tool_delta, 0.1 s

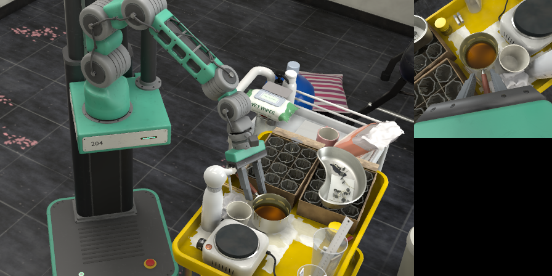R 228 1305 1376, 30 87 -40, -80 0 -60, 40. Camera 1362, 4 63 78, 100 -7 0

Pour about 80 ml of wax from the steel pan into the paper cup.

R499500512500500500500
